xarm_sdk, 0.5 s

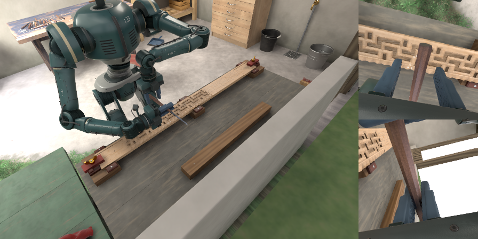R 446 18 983, 5 100 1, 1 -1 100, 11. L 351 -9 985, -1 1 -100, 0 100 1, 50. Base. Camera 985 -345 1576, -55 41 -73, 65 76 -6
right.set_servo_cartesian([445.9, 17.9, 983.4, 89.4, -0.3, 177.2])
right.set_gripper_position(83)
left.set_servo_cartesian([351.0, -8.7, 984.8, 179.5, -0.3, 179.9])
left.set_gripper_position(388)
base.move(0.0, 0.0, 0.0)

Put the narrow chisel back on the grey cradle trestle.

right.set_servo_cartesian([445.8, 18.0, 983.5, 89.4, -0.3, 177.2])
right.set_gripper_position(2)
left.set_servo_cartesian([351.0, -8.7, 984.9, 179.5, -0.4, 180.1])
left.set_gripper_position(0)
base.move(0.0, 0.2, 0.0)
